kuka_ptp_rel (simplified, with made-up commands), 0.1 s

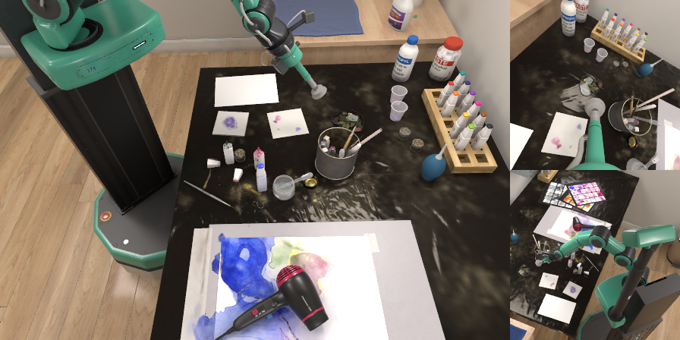R joints -44 41 12 94 13 -3 134, 498 419 138, 42 38 -82, 90 -30 32, 40. Torso joints 737. Camera 939 -195 790, -46 38 -80, 69 72 -5

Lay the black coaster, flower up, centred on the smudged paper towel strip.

PTP_REL {A1 -0.43, A2 0.45, A3 0.35, A4 -0.72, A5 -3.82, A6 -0.78, A7 5.05}
